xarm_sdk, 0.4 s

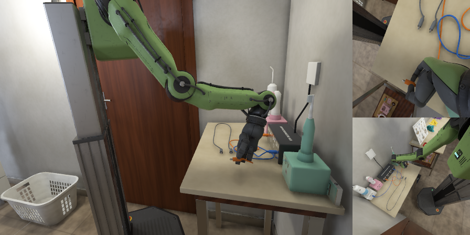R 373 -386 64, -68 -60 -43, 15 47 -87, 1, tips 18 35 105, 18 57 108, 7 44 63, -10 42 56. Base. Camera 76 -828 373, 22 94 -27, 96 -25 -9
arm.set_servo_cartesian([372.5, -385.9, 64.0, -116.5, -13.4, 138.0])
arm.set_gripper_position(10)
arm.move_thumb(17.7, 34.6, 105.5)
arm.move_index(18.5, 57.0, 107.7)
arm.move_middle(6.6, 44.5, 63.2)
arm.move_ring(-10.1, 42.5, 55.9)
base.move(0.0, 0.0, 0.0)

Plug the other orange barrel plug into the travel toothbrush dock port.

arm.set_servo_cartesian([380.8, -390.8, 69.1, -121.1, 11.1, 105.4])
arm.set_gripper_position(0)
arm.move_thumb(17.8, 38.5, 103.5)
arm.move_index(19.5, 51.7, 105.1)
arm.move_middle(6.6, 44.6, 63.2)
arm.move_ring(-10.1, 42.5, 55.8)
